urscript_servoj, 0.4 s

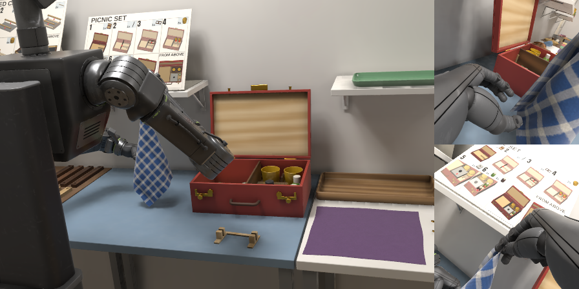R joints 29 30 -37 138 12 -70 47, 483 -38 1167, 48 39 -79, 79 20 58, 0, tips 10 44 103, 19 41 105, 4 30 101, -9 36 47, -18 35 43. L joints 37 14 -37 57 97 -64 -16, 528 -2 931, -52 -67 -53, -79 61 0, 29, tips 13 -18 105, 20 -60 105, 5 -61 105, -9 -34 56, -18 -33 50. Torso joints 840. Base. Camera -894 -763 1468, 90 32 -29, 31 -95 -8
servoj([0.5138, 0.5156, -0.6466, 2.4070, 0.2057, -1.2295, 0.8223]) # right
rq_move(255) # right
set_thumb([0.010, 0.044, 0.103]) # right
set_index([0.019, 0.041, 0.105]) # right
set_middle([0.004, 0.030, 0.101]) # right
set_ring([-0.009, 0.036, 0.047]) # right
set_little([-0.018, 0.035, 0.043]) # right
servoj([0.6489, 0.2499, -0.6479, 0.9977, 1.6955, -1.1245, -0.2822]) # left
rq_move(162) # left
set_thumb([0.013, -0.018, 0.105]) # left
set_index([0.020, -0.060, 0.105]) # left
set_middle([0.005, -0.061, 0.105]) # left
set_ring([-0.009, -0.034, 0.056]) # left
set_little([-0.018, -0.033, 0.050]) # left
set_torso([0.840])
set_base([0.000, 0.000, 0.0000])

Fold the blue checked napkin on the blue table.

set_thumb([0.015, 0.062, 0.095]) # right
set_index([0.016, 0.029, 0.100]) # right
set_middle([0.003, 0.028, 0.100]) # right
set_ring([-0.009, 0.036, 0.046]) # right
set_little([-0.018, 0.034, 0.043]) # right
servoj([0.6256, 0.2450, -0.6568, 1.0401, 1.6784, -1.0993, -0.2549]) # left
rq_move(163) # left
set_thumb([0.012, -0.018, 0.104]) # left
set_base([0.000, 0.000, 0.0002])
